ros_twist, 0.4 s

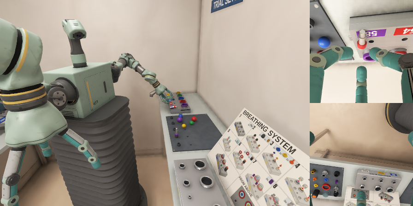R 330 -462 337, 0 0 -100, 0 100 0, 142, tips 0 -82 147, 71 41 147, -71 41 147. L 332 515 101, 56 13 -82, -59 76 -28, 30, tips 0 23 146, 20 -11 147, -20 -11 147. Base. Camera 617 -632 583, -31 87 -39, 95 31 -5

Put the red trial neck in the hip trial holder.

right_twist: {linear: {x: 0.001, y: 0.000, z: 0.000}, angular: {x: 0.00, y: 0.00, z: 0.00}}
right_gripper: {position: 0.142}
right_thumb: {thumb_x: 0.000, thumb_y: 0.000, thumb_z: 0.000}
right_index: {index_x: 0.000, index_y: 0.000, index_z: 0.000}
right_middle: {middle_x: 0.000, middle_y: 0.000, middle_z: 0.000}
left_twist: {linear: {x: 0.069, y: 0.020, z: -0.096}, angular: {x: -0.02, y: 0.01, z: -0.04}}
left_gripper: {position: 0.030}
left_thumb: {thumb_x: 0.000, thumb_y: 0.000, thumb_z: 0.000}
left_index: {index_x: 0.000, index_y: 0.000, index_z: 0.000}
left_middle: {middle_x: 0.000, middle_y: 0.000, middle_z: 0.000}
cmd_vel: {linear: {x: 0.000, y: 0.000}, angular: {z: 0.000}}
